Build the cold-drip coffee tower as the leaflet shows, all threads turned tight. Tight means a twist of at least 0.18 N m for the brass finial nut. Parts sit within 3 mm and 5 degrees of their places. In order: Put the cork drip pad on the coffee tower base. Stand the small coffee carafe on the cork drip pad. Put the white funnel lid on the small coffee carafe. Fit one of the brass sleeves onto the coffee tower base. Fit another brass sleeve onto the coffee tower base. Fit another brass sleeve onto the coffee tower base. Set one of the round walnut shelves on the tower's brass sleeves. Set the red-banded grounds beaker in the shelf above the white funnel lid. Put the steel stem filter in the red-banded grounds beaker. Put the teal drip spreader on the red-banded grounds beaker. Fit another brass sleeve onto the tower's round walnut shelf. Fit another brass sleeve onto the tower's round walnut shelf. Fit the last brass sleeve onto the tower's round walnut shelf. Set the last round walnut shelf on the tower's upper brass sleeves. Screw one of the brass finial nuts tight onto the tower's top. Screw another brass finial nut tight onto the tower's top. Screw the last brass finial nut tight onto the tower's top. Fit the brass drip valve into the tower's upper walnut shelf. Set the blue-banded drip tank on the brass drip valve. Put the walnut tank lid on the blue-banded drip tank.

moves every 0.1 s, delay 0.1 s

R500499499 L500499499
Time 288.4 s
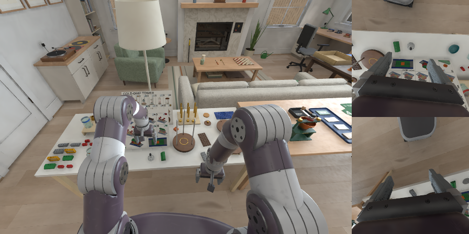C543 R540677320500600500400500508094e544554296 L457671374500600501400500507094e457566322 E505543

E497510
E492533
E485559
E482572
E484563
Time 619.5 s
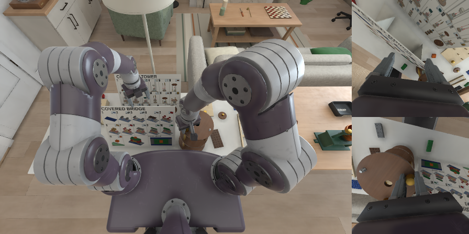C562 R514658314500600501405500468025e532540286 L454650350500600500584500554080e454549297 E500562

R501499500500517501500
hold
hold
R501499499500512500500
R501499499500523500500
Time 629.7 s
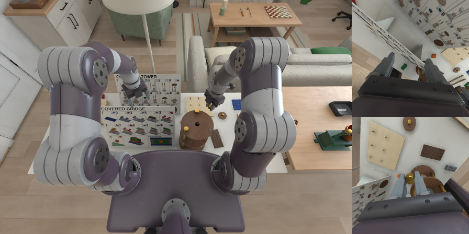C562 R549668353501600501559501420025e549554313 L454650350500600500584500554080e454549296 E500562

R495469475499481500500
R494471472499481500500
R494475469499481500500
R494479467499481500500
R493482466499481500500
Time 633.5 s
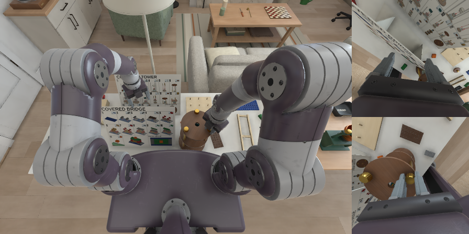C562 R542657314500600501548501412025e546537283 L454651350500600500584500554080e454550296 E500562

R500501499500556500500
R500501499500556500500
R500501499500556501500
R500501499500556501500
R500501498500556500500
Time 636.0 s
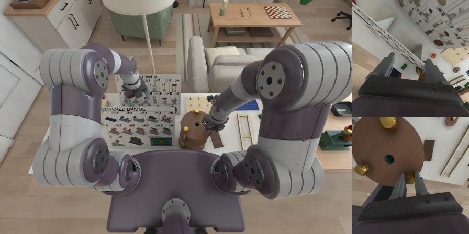C562 R542657314500600501593499537025e546537283 L454651350500600500584500554080e454550296 E500562

hold
hold
R500500499500477500510
R500500499500454500508
R500500499500444500500
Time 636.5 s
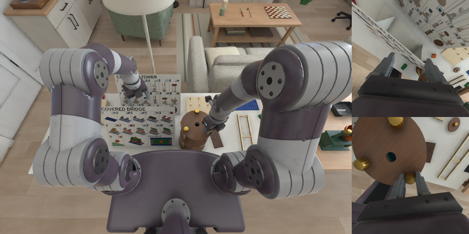C562 R542657314500600501576499564033e546537284 L454651350500600500584500554080e454550296 E500562

R500500499500444500500
R500500499500444500500
R500499499500444500500
R500499499500444500500
R500499499500445500500
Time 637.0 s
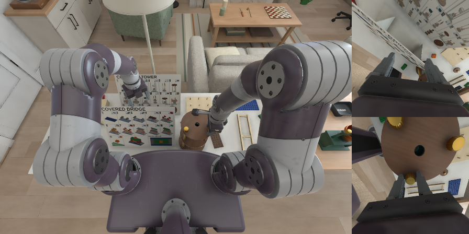C562 R542657314500600501483499598033e546537284 L454651350500600500584500554080e454550296 E500562

R500499499500444500500
R500499499500443500500
R500500499500444500500
R500500499500444500500
R501499499500445499500
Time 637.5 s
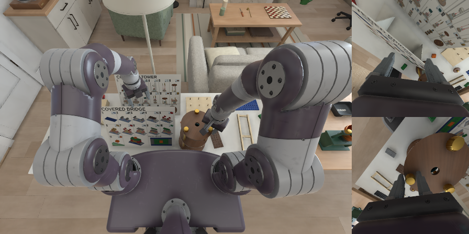C562 R542657314500600501410499544033e546537284 L454651350500600500584500554080e454550296 E500562

R501499499500444499500
R500500499500444500500
R500500499500444500500
R500499499500444500500
R500499499500444499500
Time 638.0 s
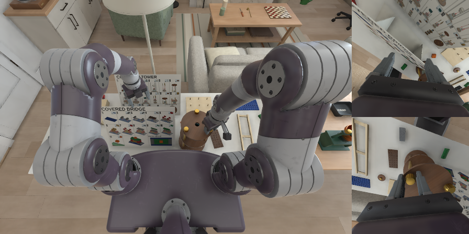C562 R542657314500600501423500437033e546537284 L454651350500600500584500554080e454550296 E500562

R500499499500444499500
R500499499500444500500
R500500499500444500500
R500500499500444500500
R500499499500444500500
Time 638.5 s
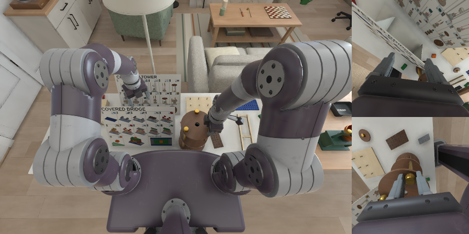C562 R542657314500600501506501400033e546537284 L454651350500600500584500554080e454550296 E500562

R500499499501445500500
R500499499501444500500
R500499499500444500500
R500500500500445500500
R500500499500448500500
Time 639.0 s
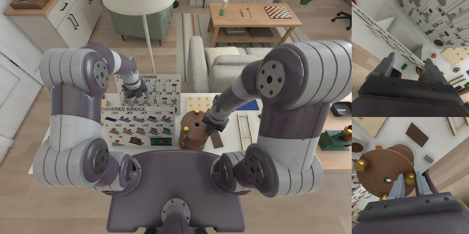C562 R542657314500600501589501454033e546537284 L454651350500600500584500554080e454550296 E500562

R500499499500467500500
R500499499500488500500
hold
hold
R500499499501524500488
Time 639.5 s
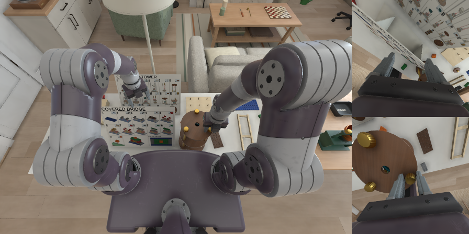C562 R542657314500600500600500492033e546537284 L454651350500600500584500554080e454550296 E500562

R500499499501547500500
R500500499500555500500
R500500499500556500500
R500500499500557500495
R500500499500557501500
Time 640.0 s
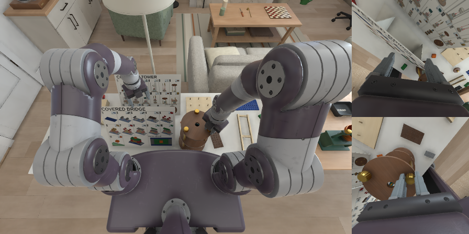C562 R542657314500600501559501419025e546537284 L454651350500600500584500554080e454550296 E500562

R500500499500556501500
R500500499500556500500
R500500499500556500500
R500500499500556501500
R500500499500556501500
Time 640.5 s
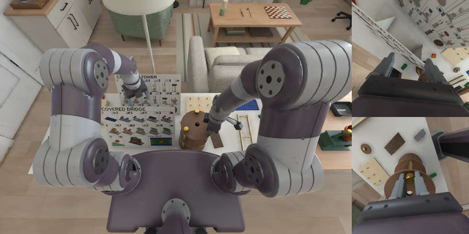C562 R542657314500600501460501408025e546537284 L454651350500600500584500554080e454550296 E500562

R500500498500556500500
R500500498500556500500
R500500498500556501500
R500500498500557501500
R500500498500556501500
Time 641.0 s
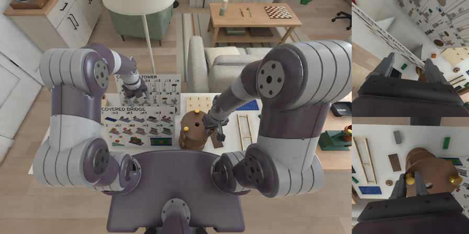C562 R542657314500600501401500489025e546537284 L454651350500600500584500554080e454550296 E500562

R500500498500556501500
R500500498500556501500
R500500498500557501500
R500500498500556501500
R500500498500556500500
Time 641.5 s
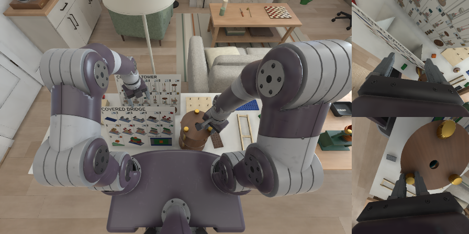C562 R542657314500600501441499580025e546537284 L454651350500600500584500554080e454550296 E500562

R500500499500556500500
R500500499500556501500
R500500499500557501500
R500500499500557500500
R500500499500556500500
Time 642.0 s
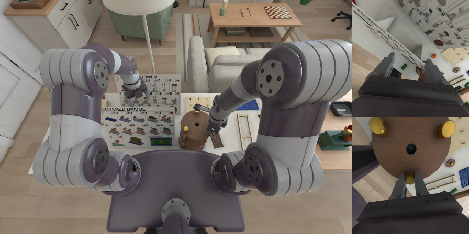C562 R542657314500600501540499592025e546537285 L454651350500600500584500554080e454550296 E500562

R500500499500557500500
R500500499500553500500
R500500499500532500500
R500500499500512500500
hold
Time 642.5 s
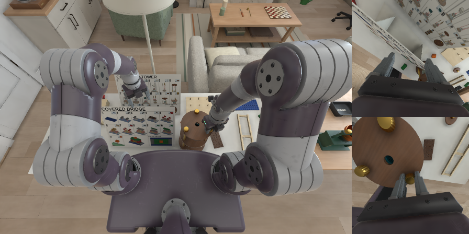C562 R542657314500600501594500534025e546537285 L454651350500600500584500554080e454550296 E500562

hold
R500500499500476500510
R500500499500453500508
R500500499500445500500
R500499499500444500500
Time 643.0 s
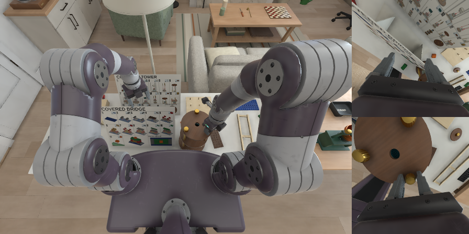C562 R542658314500600501571499570033e545537285 L454651350500600500584500554080e454550296 E500562

R500499499500443500500
R500499499500444500500
R500499499500444500500
R500499499500444500500
R500500499500444500500
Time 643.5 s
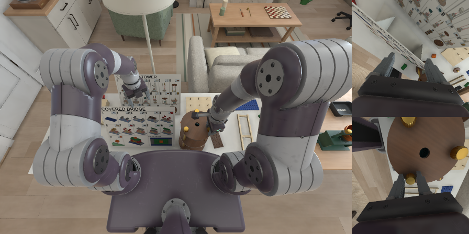C562 R542657314500600501474499597033e546537285 L454651350500600500584500554080e454550296 E500562

R500500499500445500500
R500499499500445500500
R500499499500444500500
R500500499500444500500
R500500499500444500500
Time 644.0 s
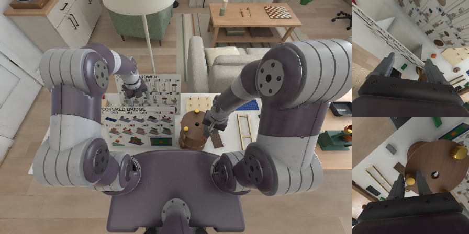C562 R542658314500600501404500527033e546537285 L454651350500600500584500554080e454550296 E500562

R501499500500444500500
R501499500500443499500
R500499499501444499500
R500499498500445500500
R500499499500444500500
